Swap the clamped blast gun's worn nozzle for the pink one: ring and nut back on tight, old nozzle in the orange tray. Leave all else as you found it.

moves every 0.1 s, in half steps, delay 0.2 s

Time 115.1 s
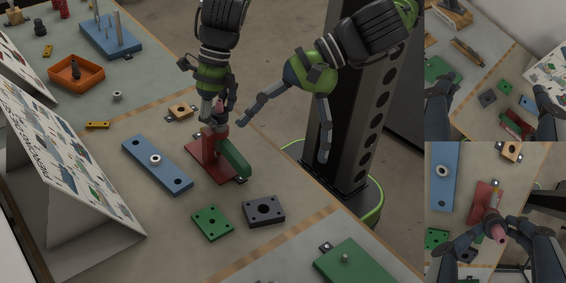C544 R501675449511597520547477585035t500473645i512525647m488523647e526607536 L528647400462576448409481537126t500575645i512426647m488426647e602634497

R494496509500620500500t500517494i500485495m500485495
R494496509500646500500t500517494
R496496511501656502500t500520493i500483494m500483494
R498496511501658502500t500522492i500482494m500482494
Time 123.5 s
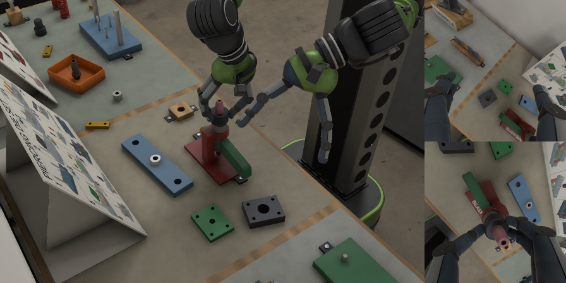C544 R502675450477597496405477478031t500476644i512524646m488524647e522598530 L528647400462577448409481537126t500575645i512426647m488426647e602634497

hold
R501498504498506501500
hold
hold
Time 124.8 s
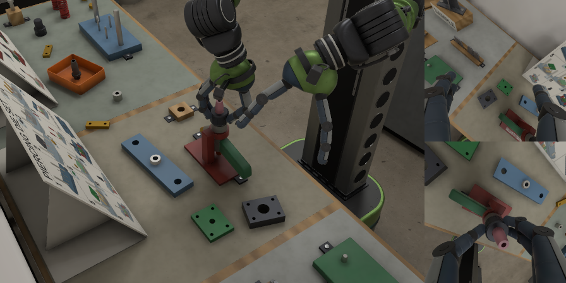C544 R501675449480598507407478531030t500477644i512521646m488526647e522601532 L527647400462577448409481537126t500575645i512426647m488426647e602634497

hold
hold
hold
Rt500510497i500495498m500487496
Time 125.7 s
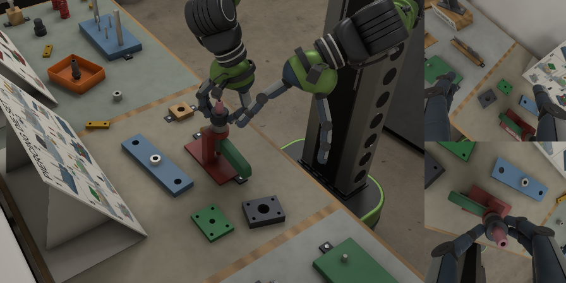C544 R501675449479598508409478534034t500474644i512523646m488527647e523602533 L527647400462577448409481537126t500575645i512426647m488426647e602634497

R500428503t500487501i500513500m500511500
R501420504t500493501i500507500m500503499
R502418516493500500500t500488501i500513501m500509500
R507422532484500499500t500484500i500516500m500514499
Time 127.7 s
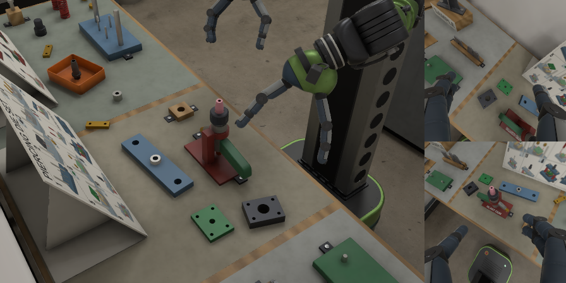C544 R510649481485582445406505534094t500443645i512555647m488555647e539635590 L527647400462577448409481537126t500575645i512426647m488426647e601634496

hold
hold
hold
hold
hold
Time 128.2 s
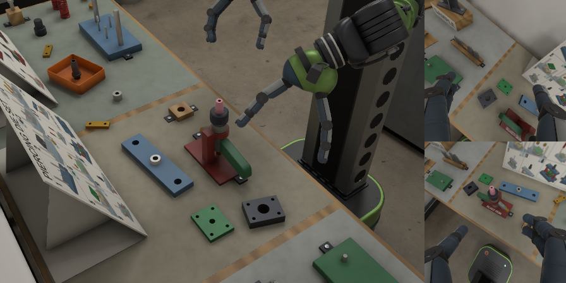C544 R510649481485582445406505534094t500443645i512555647m488555647e539635590 L527647400462577448409481537126t500575645i512426647m488426647e602634496

hold
hold
hold
hold
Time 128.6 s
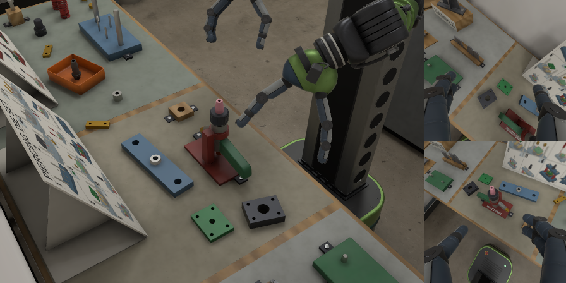C544 R510649481485582445406505534094t500443645i512555647m488555647e539635590 L527647400462577448409481537126t500575645i512426647m488426647e602634496

hold
hold
hold
hold
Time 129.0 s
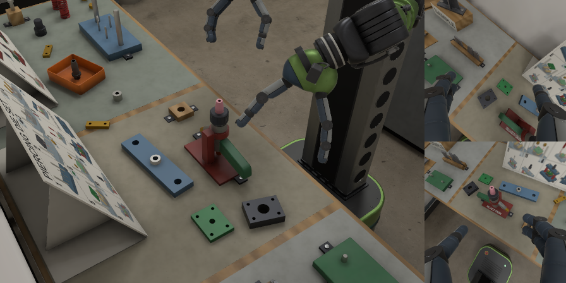C544 R510649482485582445406505534094t500443645i512555647m488555647e539635590 L528647400462577448409481537126t500575645i512426647m488426647e602634496

done
